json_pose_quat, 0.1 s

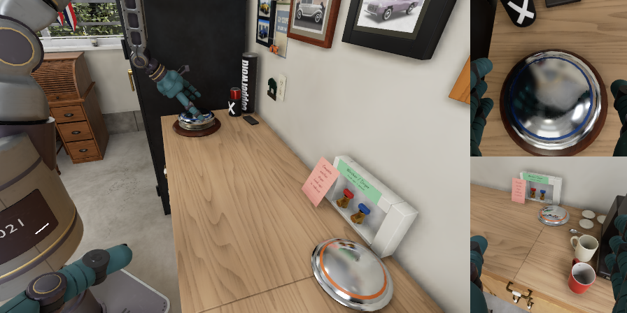R 703 -55 309, 40 84 -37, 91 -41 4, 202, tips 0 -119 232, 37 116 235, 0 116 235, -37 116 235. L 86 865 119, 38 52 -76, 72 -68 -10, 202, tips 0 120 230, 37 -101 236, 0 -117 233, -37 -113 234. Camera 831 -95 602, -39 73 -56, 88 47 1
{"right": {"position": [0.703, -0.055, 0.309], "rotation": [0.292, -0.689, -0.455, -0.482], "gripper": 0.202, "thumb": [0.000, -0.119, 0.232], "index": [0.037, 0.116, 0.235], "middle": [0.000, 0.116, 0.235], "ring": [-0.037, 0.116, 0.235]}, "left": {"position": [0.086, 0.865, 0.119], "rotation": [0.181, -0.869, -0.355, -0.294], "gripper": 0.202, "thumb": [0.000, 0.120, 0.230], "index": [0.037, -0.101, 0.236], "middle": [0.000, -0.117, 0.233], "ring": [-0.037, -0.113, 0.234]}}

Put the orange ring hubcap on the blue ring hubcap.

{"right": {"rotation": [0.293, -0.689, -0.455, -0.482]}, "left": {"position": [0.111, 0.849, 0.149], "rotation": [0.179, -0.870, -0.352, -0.295], "thumb": [0.000, 0.131, 0.224], "index": [0.037, -0.129, 0.227], "middle": [0.000, -0.133, 0.224], "ring": [-0.037, -0.130, 0.226]}}
